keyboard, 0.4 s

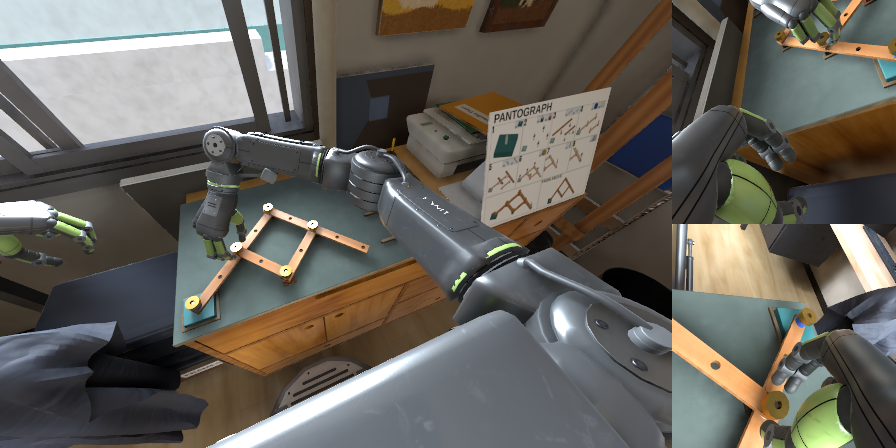R -235 441 290, 0 100 0, -36 1 -93, 33, tips 15 23 124, 24 71 125, 7 71 125, -10 40 66, -21 40 59. L -504 367 224, 0 100 0, -75 0 -66, 33, tips 15 -23 124, 23 -71 126, 6 -70 125, -10 -40 66, -21 -39 59. Base. Head -21 51. Camera 501, 0 78 63, 100 0 0

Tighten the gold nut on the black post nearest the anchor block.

R> d1 f1 q12 x5 thumb 0 2 0 index -1 -1 0 middle 0 -1 0 L> x1
